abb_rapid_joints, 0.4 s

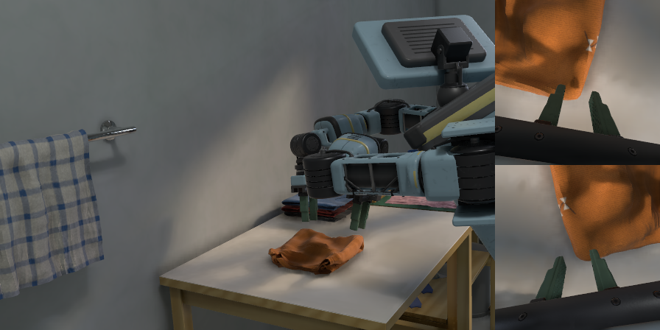R joints 129 38 -103 92 105 -74 -117, 548 -165 826, -7 19 -98, 20 96 18, 36. L joints 117 -13 -90 88 75 -101 88, 399 -131 821, 18 14 -97, -20 -96 -17, 36. Torso joints 321. Base. Camera 28 1322 1280, 42 -89 -18, -91 -41 -7
T_ROB_R: MoveAbsJ [129.2,37.7,-103.4,92.4,104.7,-73.9,-117.1], vmax, fine, tool0;
T_ROB_R: g_MoveTo 36.2;
T_ROB_L: MoveAbsJ [116.8,-13.2,-90.2,88.4,75.5,-100.9,88.2], vmax, fine, tool0;
T_ROB_L: g_MoveTo 36.1;
Set_torso [320.9];
Set_base [0.0,0.0,0.0];

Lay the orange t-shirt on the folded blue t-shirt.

T_ROB_R: MoveAbsJ [126.7,37.2,-103.8,92.1,102.8,-72.0,-116.9], vmax, fine, tool0;
T_ROB_L: MoveAbsJ [114.8,-12.7,-92.1,88.6,73.5,-99.4,88.4], vmax, fine, tool0;
Set_base [0.0,-0.2,0.0];
